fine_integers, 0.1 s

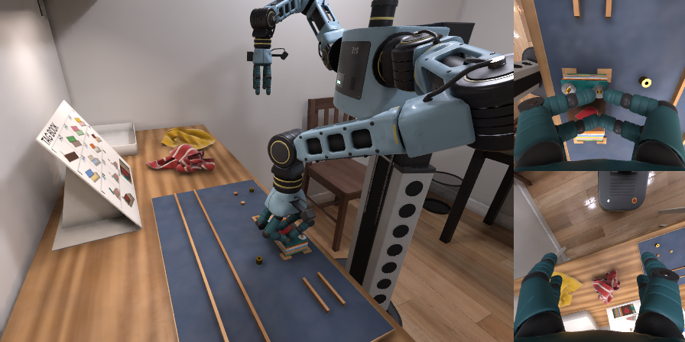R 353 -210 294, 0 0 -100, 0 100 0, 112, tips 19 -66 131, 19 66 131, -19 66 131, -19 -66 131. L 346 321 39, 0 0 -100, 94 35 0, 7, tips 19 11 109, 19 -12 108, -19 -6 107, -19 6 107. Base. Camera 454 801 440, -8 -90 -43, -100 8 2
35325,-20979,29393,3,-31394,-15,11170,1858,-6584,13116,1857,6569,13122,-1857,6569,13122,-1857,-6568,13122,34554,32076,3872,-17926,-25777,9,712,1857,1149,10897,1857,-1183,10843,-1857,-600,10742,-1857,589,10748,0,0,0

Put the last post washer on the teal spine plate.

35306,-20982,29400,4,-31406,-20,11170,1858,-6583,13117,1857,6567,13123,-1857,6567,13123,-1857,-6567,13123,34545,32074,3420,-17930,-25787,-5,0,1857,747,10632,1857,-515,10326,-1857,-279,10524,-1857,211,10520,0,-4,0
